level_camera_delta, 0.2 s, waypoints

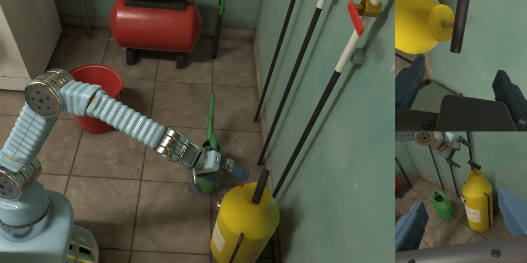R -184 778 183, 69 19 69, 71 -1 -71, 94. L 154 872 511, 75 66 0, 63 -72 -27, 94. Camera 1509, 6 79 61, 100 -7 0

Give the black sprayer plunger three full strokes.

R500500500500500500500 L481478500500500501500
